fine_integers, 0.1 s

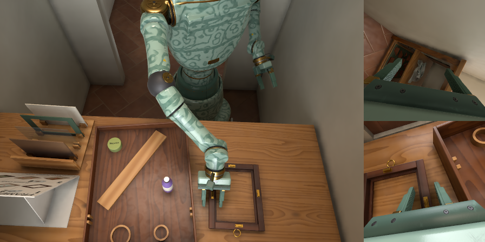R 742 -293 823, 55 -26 -79, -43 -90 0, 50. L 295 265 704, 82 2 -57, 57 2 82, 110. Base. Camera 916 -476 1800, -47 19 -86, 39 92 -1
74217,-29294,82290,27768,-6299,9509,4990,29548,26520,70402,16170,16651,8658,11000,0,0,0

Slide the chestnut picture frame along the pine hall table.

74168,-29243,82234,27760,-6298,9517,990,29535,26515,70406,16166,16651,8660,11000,4,4,0
